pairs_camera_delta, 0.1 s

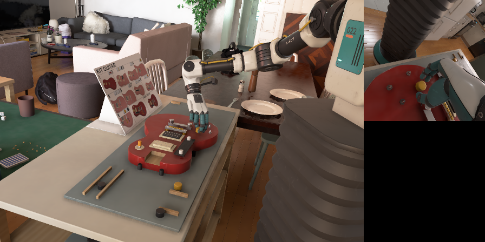R 71 25 1291, -9 91 40, 33 40 -85, 33, tips 15 23 124, 24 71 125, 6 71 125, -10 40 66, -22 39 60. Base. Camera 604, 9 -91 -40

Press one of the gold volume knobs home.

position x=+0 y=+4 z=+2 rotation rx=+0.2 ry=+0.0 rz=+0.0 grip=+1 thumb thumb_x=+0 thumb_y=+0 thumb_z=+0 index index_x=+0 index_y=+0 index_z=+0 middle middle_x=+0 middle_y=+1 middle_z=+0 little little_x=+0 little_y=+0 little_z=+0 | base forward=+0 left=+0 turn_left=+0.0
